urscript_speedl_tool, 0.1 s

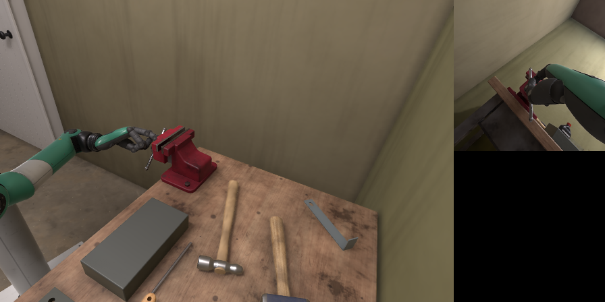R -233 531 737, 82 48 -31, 54 -82 16, 0, tips 45 96 117, 28 125 153, 7 50 80. Camera 1454, 5 55 83, 100 -8 0

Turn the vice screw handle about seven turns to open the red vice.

speedl(in_tool([0.076, -0.143, 0.089, 0.00, 0.00, 0.00]), a=5)
rq_move(255)
set_thumb([0.000, 0.000, 0.000])
set_index([0.031, 0.026, -0.010])
set_middle([0.000, 0.000, 0.000])
